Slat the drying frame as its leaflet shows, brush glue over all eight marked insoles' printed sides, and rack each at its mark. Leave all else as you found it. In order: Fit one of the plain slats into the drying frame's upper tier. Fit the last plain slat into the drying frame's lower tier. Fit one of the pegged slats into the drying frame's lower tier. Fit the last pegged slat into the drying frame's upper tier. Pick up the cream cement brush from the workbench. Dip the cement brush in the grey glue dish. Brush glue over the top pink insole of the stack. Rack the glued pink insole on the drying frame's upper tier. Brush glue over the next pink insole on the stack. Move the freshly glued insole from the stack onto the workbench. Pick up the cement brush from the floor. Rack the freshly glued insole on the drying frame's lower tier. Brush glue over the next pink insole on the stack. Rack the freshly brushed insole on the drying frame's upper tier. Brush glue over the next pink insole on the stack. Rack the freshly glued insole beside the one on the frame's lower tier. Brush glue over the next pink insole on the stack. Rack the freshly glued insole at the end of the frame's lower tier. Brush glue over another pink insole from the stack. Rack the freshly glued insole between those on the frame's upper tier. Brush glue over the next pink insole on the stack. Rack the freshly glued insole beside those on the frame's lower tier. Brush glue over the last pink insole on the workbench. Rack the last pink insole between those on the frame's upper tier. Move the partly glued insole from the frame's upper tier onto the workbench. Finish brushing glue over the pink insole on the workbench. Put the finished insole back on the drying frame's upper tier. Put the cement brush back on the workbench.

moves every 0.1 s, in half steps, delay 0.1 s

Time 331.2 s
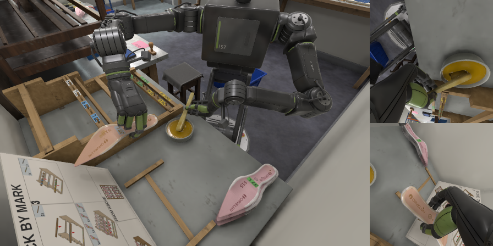C548 R453598338466593487565514425041t518516625i520572625m504572625r490540567l479539560e439563432 L502631384409526532464411472004t513462623i521445627m505442625r488441621l472435610e610608368

R409476537499512504500 L502474501
R404490541495502503500 L500452503
R404502541489492504500 L502446501
R402508539488484505500e475518553 L502452501
R405512539488482505500e480518544 L502470501
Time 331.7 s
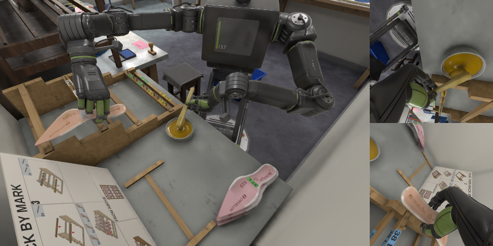C548 R426596348463591481565511425041t518516625i520572625m504572625r490540567l479539560e432566445 L501620384409527532464411472004t513462623i521445627m505442625r488442620l472435610e609603365

R414510534487484502500e487520536
R438508525490490502500e492514525
R461502517495494503500
R484500510497496503500
hold
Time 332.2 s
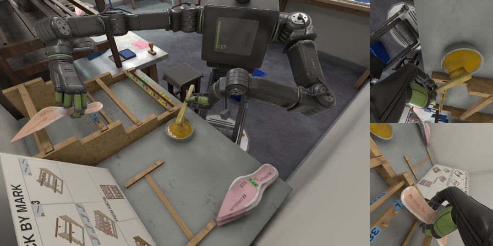C548 R411599353464589471572507431041t518516625i520572625m504572625r490540567l479539560e430569451 L501619384409527532464411471004t513462623i521445627m505442625r488442620l472435610e609603365

hold
hold
hold
hold
R504496501
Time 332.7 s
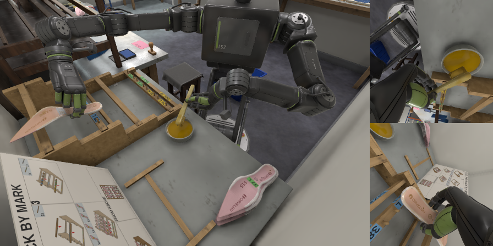C548 R411599353464589471572507431041t518516625i520572625m504572625r490540567l479539560e430569451 L501620384409527532464411471004t513462623i521445627m505442625r488442620l472435610e609603365

hold
R504496501
hold
hold
hold
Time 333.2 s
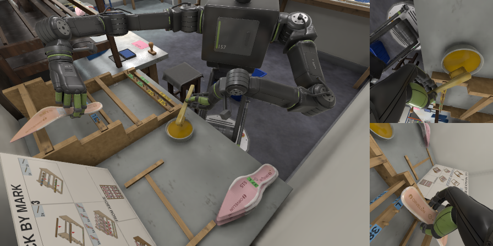C548 R411599353464589471572507431041t518516625i520572625m504572625r490540567l479539560e430569451 L501620384409527532464411471004t513462623i521445627m505442625r488442620l472435610e609603365

hold
hold
hold
hold
hold
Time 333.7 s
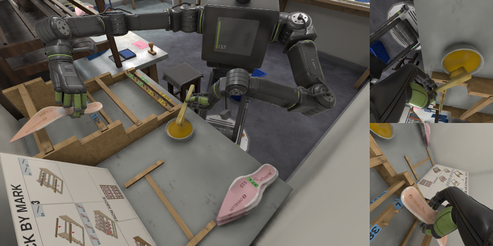C548 R411599353464589471572507431041t518516625i520572625m504572625r490540567l479539560e430569451 L501620384409527532464411471004t513462623i521445627m505442625r488442620l472435610e609603365

hold
hold
hold
hold
hold
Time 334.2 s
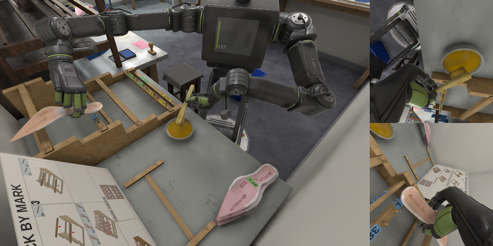C548 R411599353464589471572507431041t518516625i520572625m504572625r490540567l479539560e430569451 L501620384409527532464411471004t513462623i521445627m505442625r488442620l472435610e609603365

hold
R500514500501500498500
R497530500503498500500
R499538502503498500500
R502534501
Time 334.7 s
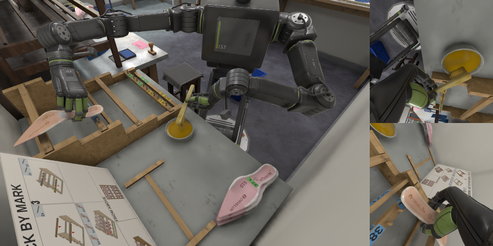C548 R411604353465589472573508432041t518516625i520572625m504572625r490540567l479539560e430571451 L501620384409527532464411471004t513462623i521445627m505442625r488442620l472435610e609603365

R502528501
R502518501
hold
R504498501
hold
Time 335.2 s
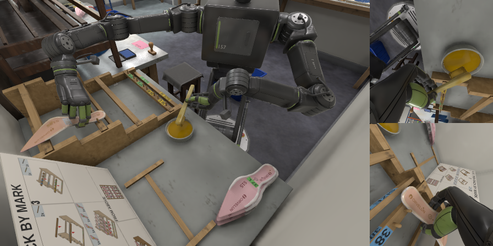C548 R411609353465589472573508432041t518516625i520572625m504572625r490540567l479539560e429573451 L501619384409527532464411471004t513462623i521445627m505442625r488442620l472435610e609603365

hold
hold
Rt496491499i499511500m500509500
Rt496486499i499512500
Rt496484499i499513500m501509500
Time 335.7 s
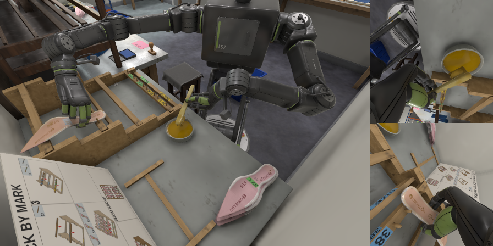C548 R411609353465589472573508432053t515511624i519579625m504578625r490540567l479539560e429573451 L501620384409527532464411471004t513462623i521445627m505442625r488442620l472435610e609603365

Rt498491500i500510500m500510500
Rt500503500i501503500m500505500
Rt500508500i502499500m500502500
Rt500508500i502497500
Ri501497500
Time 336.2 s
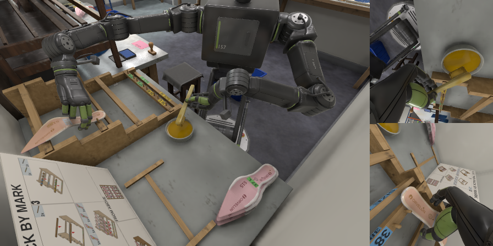C548 R411609353465589472573508432062t514508624i521586625m504585625r490540567l479539560e429573451 L501620384409527532464411471004t513462623i521445627m505442625r488442620l472435610e609603365

hold
Ri500499500
Rt500501500
hold
hold
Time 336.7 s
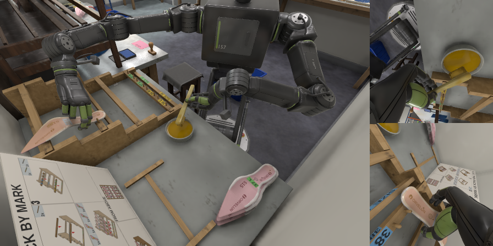C548 R411609353465589472573508432059t513510624i521584625m504585625r490540567l479539560e429573451 L501620384409527532464411471004t513462623i521445627m505442625r488442620l472435610e609603365

hold
hold
hold
hold
hold
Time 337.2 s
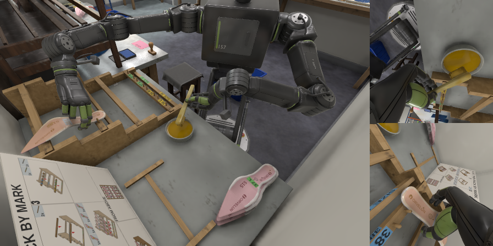C548 R411609353465589472573508432059t514511624i521584625m504585625r490540567l479539560e429573451 L501620384409527532464411471004t513462623i521445627m505442625r488442620l472435610e609603365

hold
hold
hold
hold
hold
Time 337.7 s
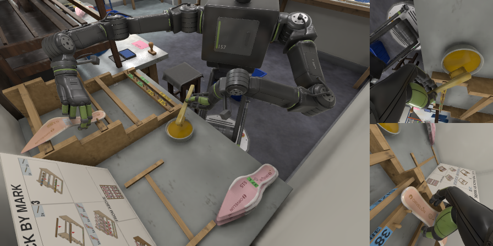C548 R411609353465589472573508432059t514511624i521584625m504585625r490540567l479539560e429573451 L501620384409527532464411471004t513462623i521445627m505442625r488442620l472435610e609603365

hold
hold
hold
hold
hold
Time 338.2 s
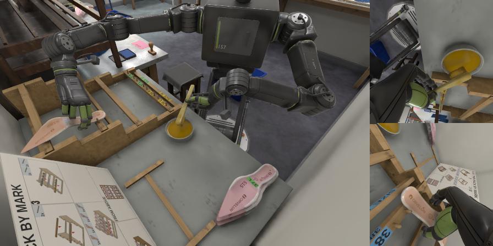C548 R411609353465589472573508432059t514511624i521584625m504585625r490540567l479539560e429573451 L501620384409527532464411471004t513462623i521445627m505442625r488442620l472435610e609603365

hold
hold
hold
hold
hold
